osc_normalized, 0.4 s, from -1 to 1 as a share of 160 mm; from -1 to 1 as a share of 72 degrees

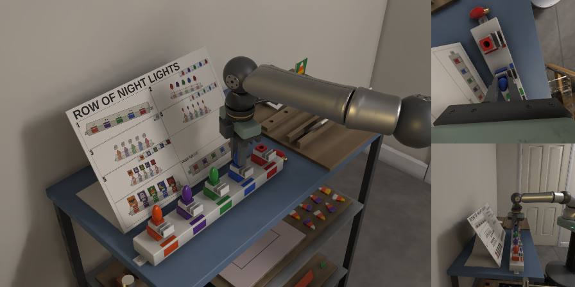R 724 117 958, 0 0 -100, -73 69 0, 20. Base. Camera 493 1015 1703, 24 -76 -61, -95 -30 0

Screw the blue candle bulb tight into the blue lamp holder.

[0.000, 0.000, -0.005, 0.000, 0.001, 0.002, 0.43, 0.000, 0.000, 0.000]
